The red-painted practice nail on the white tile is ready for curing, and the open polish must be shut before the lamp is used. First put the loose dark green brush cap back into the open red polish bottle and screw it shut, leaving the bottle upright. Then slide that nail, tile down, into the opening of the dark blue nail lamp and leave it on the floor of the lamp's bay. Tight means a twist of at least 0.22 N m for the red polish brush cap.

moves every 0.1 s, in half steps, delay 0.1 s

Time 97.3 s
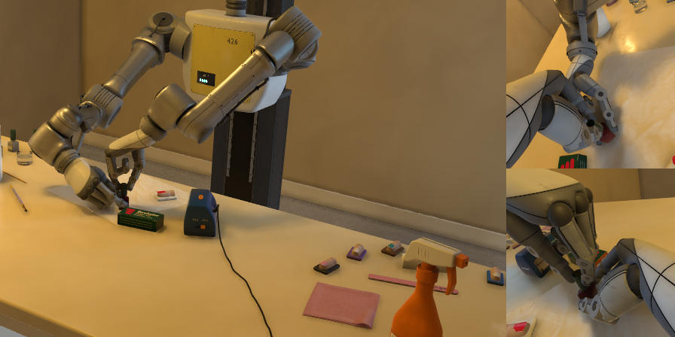C519 R438653629579559515519500402006t516535634i517567635m507548567r489546560e404623733 L439643628500600500600500502001t517461634i517436635m507451568r489453560e531552663

Rt502534484 L499498502502528501500t504467484
Rt502534484 L499498502502520501500t504468484i507534482
Rt502534484 Lt504468484
Rt502534484 Lt503468485
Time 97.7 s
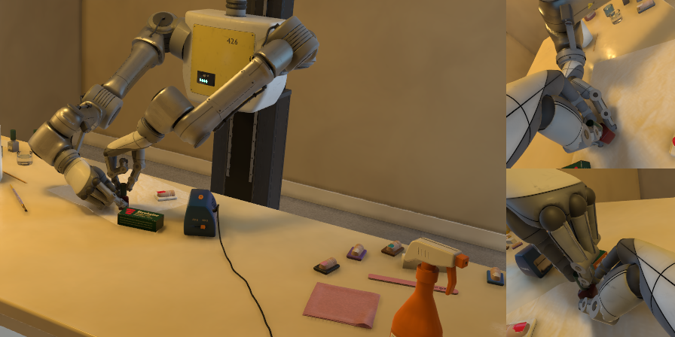C519 R438653628579559515518500402006t516535633i517567635m507548567r489546560e404623733 L439643628500600501599500484000t517460633i517436635m507451568r489453560e530557661

Rt502534484 Lt503468485
Rt502534484 Lt503468485
Rt502534484 L499498502498506499500t503468485
Rt502534484 L499498502498516499500t503469485
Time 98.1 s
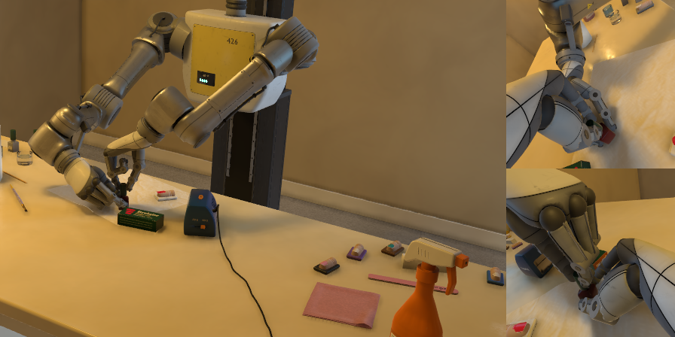C519 R438653628579559515518500402006t516535633i517567635m507548567r489546560e403623733 L439643628500600501599500484000t517460633i517436635m507451568r489453560e530557661

Rt502534484 L499498502500524500500t503469485
Rt502534484i506468485 L499498502500528500500t503469485
Rt502534484 L499498502500524500500t503469485
Rt501534484 Lt503469485
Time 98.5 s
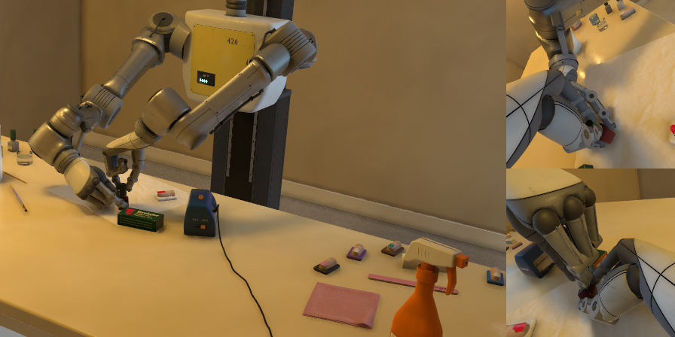C519 R438653628579559515518500402006t516535633i517567635m507548567r489546560e404623733 L439643628500600500595500468000t517460633i517437635m507451568r489453560e529560661

Rt501534485 Lt503469485
Rt501534485 Lt503469485
Rt501534485 Lt503469485
Rt501534485 Lt503469485
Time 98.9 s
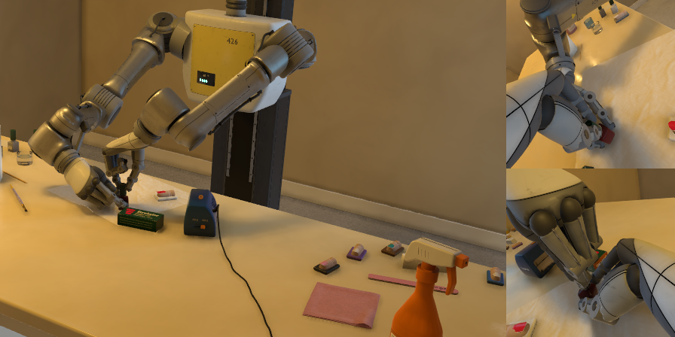C519 R438653628579559515518500402006t516535633i517567635m507548567r489546560e404623733 L439643628500600500594500465000t517460633i517437635m507451568r489453560e528561661

Rt501534485 L499498502500506500500t503469486
Rt501534485 L499498502500516500500t503469486
Rt501534485 L499498502500524500500t503470486
Rt501534484 L498498501500526500500t503470486i507534482
